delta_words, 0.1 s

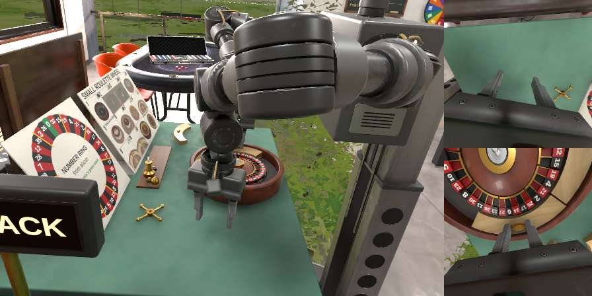R 80 489 1005, 0 100 0, -100 0 1, 31. L 12 439 540, 0 100 0, -95 0 30, 60. Base. Camera 557, 3 45 89, 100 -6 0

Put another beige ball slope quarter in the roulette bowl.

R right 0 open 13 L right 0 B500500500
